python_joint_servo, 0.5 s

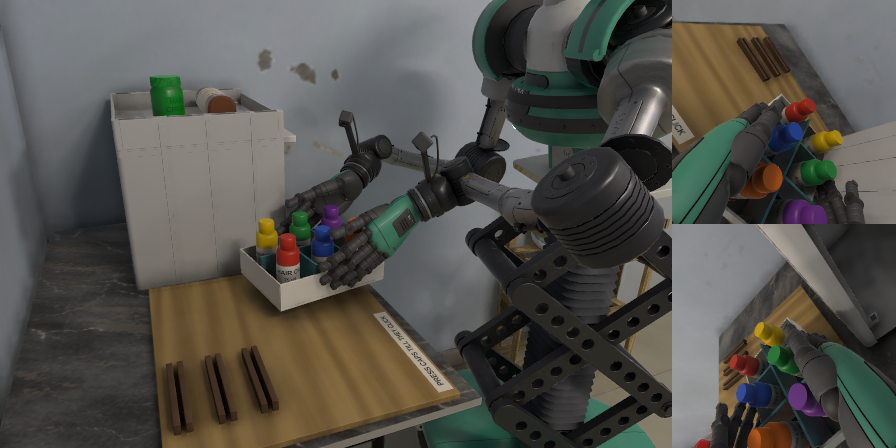R joints 11 13 -25 114 39 -52 73, 471 59 823, -2 96 -27, 90 -10 -42, 29, tips 55 104 75, 26 141 100, 5 154 101, -17 146 96, -39 124 84. L joints 61 47 -97 130 -15 -88 -161, 462 78 819, 79 -54 -29, -41 -81 42, 29, tips 56 -104 75, 27 -144 96, 5 -152 104, -17 -143 100, -40 -120 88. Torso joints 202. Base. Camera 529 879 1146, -8 -93 -37, -100 8 1
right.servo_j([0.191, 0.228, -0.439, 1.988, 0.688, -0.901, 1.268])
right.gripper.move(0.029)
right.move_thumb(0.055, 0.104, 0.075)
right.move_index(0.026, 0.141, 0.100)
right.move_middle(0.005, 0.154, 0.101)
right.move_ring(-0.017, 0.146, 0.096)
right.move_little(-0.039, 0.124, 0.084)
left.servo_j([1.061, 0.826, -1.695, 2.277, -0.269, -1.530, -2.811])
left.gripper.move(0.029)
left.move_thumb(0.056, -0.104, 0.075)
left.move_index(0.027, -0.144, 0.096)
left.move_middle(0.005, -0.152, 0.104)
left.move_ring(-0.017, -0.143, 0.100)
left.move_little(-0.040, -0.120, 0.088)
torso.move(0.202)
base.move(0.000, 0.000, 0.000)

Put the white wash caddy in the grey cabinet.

right.servo_j([-0.073, 0.325, -0.412, 2.226, 0.693, -0.847, 1.275])
right.gripper.move(0.014)
right.move_index(0.027, 0.144, 0.096)
right.move_middle(0.006, 0.142, 0.113)
right.move_ring(-0.016, 0.135, 0.107)
right.move_little(-0.039, 0.115, 0.093)
left.servo_j([0.972, 0.743, -1.792, 2.368, -0.457, -1.658, -2.796])
left.gripper.move(0.014)
left.move_index(0.027, -0.143, 0.097)
left.move_middle(0.007, -0.144, 0.111)
left.move_ring(-0.016, -0.138, 0.105)
left.move_little(-0.038, -0.119, 0.088)
